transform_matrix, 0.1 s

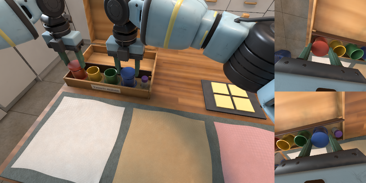R 594 35 94, 0 0 -100, -20 -98 0, 56. L 642 245 93, 0 -1 -100, -20 -98 1, 55. Base. Head 0 50. Camera 235 0 406, 64 0 -77, 0 -100 0
right matrix: 0.980 -0.197 0.004 0.594 -0.197 -0.980 0.003 0.035 0.003 -0.003 -1.000 0.094; gripper: 0.056
left matrix: 0.979 -0.202 -0.003 0.642 -0.202 -0.979 -0.006 0.245 -0.002 0.006 -1.000 0.093; gripper: 0.055
base: 0.000 0.000 0.000
head: 0.002 0.871

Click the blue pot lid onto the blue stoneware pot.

right matrix: 0.980 -0.197 0.004 0.594 -0.197 -0.980 0.003 0.035 0.004 -0.003 -1.000 0.094; gripper: 0.046
left matrix: 0.979 -0.202 -0.003 0.641 -0.202 -0.979 -0.006 0.245 -0.002 0.006 -1.000 0.092; gripper: 0.046
